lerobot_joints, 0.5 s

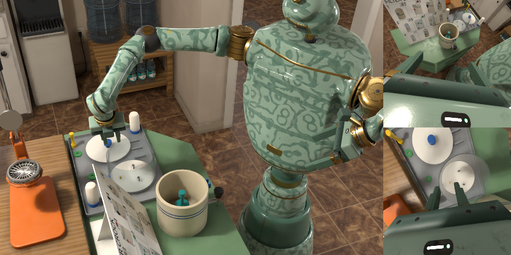R joints 101 53 -116 74 130 -107 2, 473 -447 200, -23 -16 -96, -77 64 8, 34. L joints 58 78 -25 135 -86 82 -35, 333 200 440, 26 -70 -66, -94 -35 0, 110. Torso joints 445. Base. Camera 1227 512 1266, -59 -48 -65, -64 77 2
{"right_j1.pos": 101.0, "right_j2.pos": 52.7, "right_j3.pos": -116.1, "right_j4.pos": 73.8, "right_j5.pos": 130.0, "right_j6.pos": -106.7, "right_j7.pos": 2.1, "right_grip.pos": 31, "left_j1.pos": 58.4, "left_j2.pos": 78.1, "left_j3.pos": -25.2, "left_j4.pos": 135.0, "left_j5.pos": -85.6, "left_j6.pos": 81.5, "left_j7.pos": -35.3, "left_grip.pos": 100, "t1.pos": 444.5, "forward.pos": 0.0, "left.pos": 0.0, "turn_left.pos": 0.0}

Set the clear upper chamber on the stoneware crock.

{"right_j1.pos": 96.3, "right_j2.pos": 45.0, "right_j3.pos": -119.7, "right_j4.pos": 57.2, "right_j5.pos": 135.8, "right_j6.pos": -112.6, "right_j7.pos": 18.0, "right_grip.pos": 31, "left_j1.pos": 58.3, "left_j2.pos": 78.1, "left_j3.pos": -25.2, "left_j4.pos": 134.9, "left_j5.pos": -85.6, "left_j6.pos": 81.5, "left_j7.pos": -35.4, "left_grip.pos": 100, "t1.pos": 444.5, "forward.pos": 0.2, "left.pos": -0.1, "turn_left.pos": 0.0}
